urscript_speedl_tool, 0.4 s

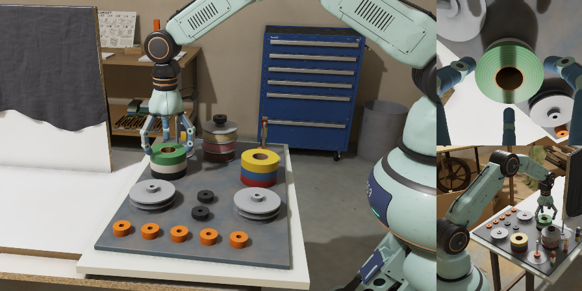R -124 405 920, 1 100 0, 20 0 -98, 94, tips 0 -54 147, 48 28 147, -49 28 147. Base. Camera 554, 1 41 91, 100 -2 0

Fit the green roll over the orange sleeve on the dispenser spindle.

speedl(in_tool([0.000, 0.001, 0.038, 0.00, 0.00, 0.00]), a=5)
rq_move(95)
set_thumb([0.000, -0.006, 0.000])
set_index([-0.007, -0.004, 0.000])
set_middle([0.007, -0.004, 0.000])
set_base([0.000, 0.000, 0.000])
